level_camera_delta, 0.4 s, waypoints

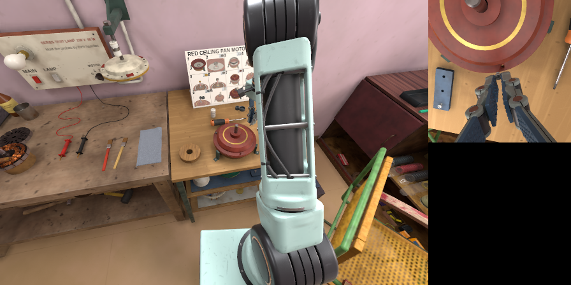R 174 545 570, 1 100 -2, -64 2 77, 8. Base. Camera 670, 0 78 62, 100 0 0

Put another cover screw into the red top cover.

R493518505501497500492 B500500500
